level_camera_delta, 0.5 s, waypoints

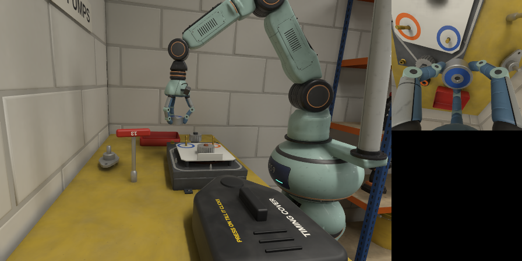R -68 136 829, -1 100 0, -100 -1 6, 47, tips 0 -31 145, 28 17 146, -26 16 145. Base. Camera 1161, 1 21 98, 100 -5 0

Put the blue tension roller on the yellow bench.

R374509604500500500485t500534482i459476470m540477471 B500500500
